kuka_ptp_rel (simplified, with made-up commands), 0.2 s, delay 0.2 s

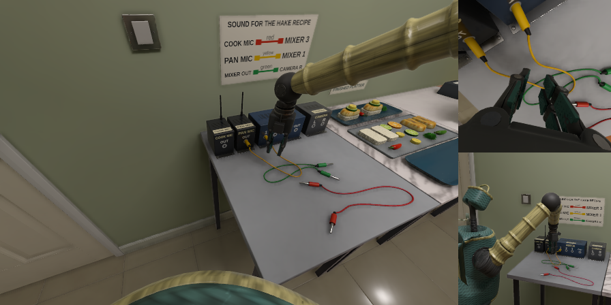R joints 136 13 46 104 -45 -59 63, 681 35 87, -1 0 -100, -9 -100 0, 29. Torso joints 631. Camera 130 28 505, 72 26 -65, 34 -94 0

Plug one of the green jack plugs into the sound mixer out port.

PTP_REL {A1 2.56, A2 0.02, A3 -4.72, A4 1.46, A5 2.72, A6 2.50, A7 12.16}
SET_torso({t1 -0.9})
